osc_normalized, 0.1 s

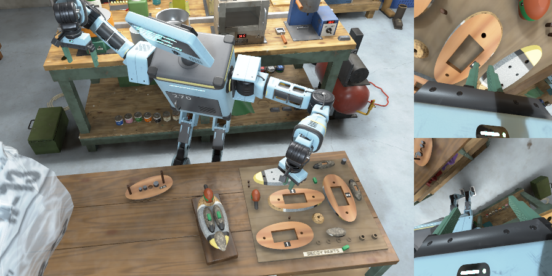R 308 -392 444, 0 0 -100, 0 -100 0, 110. L 420 513 66, -1 0 -100, -60 -80 0, 20. Base. Camera 1264 416 1221, -65 -19 -74, -27 96 -1

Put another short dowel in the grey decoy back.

[0.000, 0.000, 0.000, 0.000, 0.000, 0.000, -1.00, 0.085, 0.021, 0.001, -0.001, 0.001, 0.108, 0.64, 0.000, 0.000, 0.000]
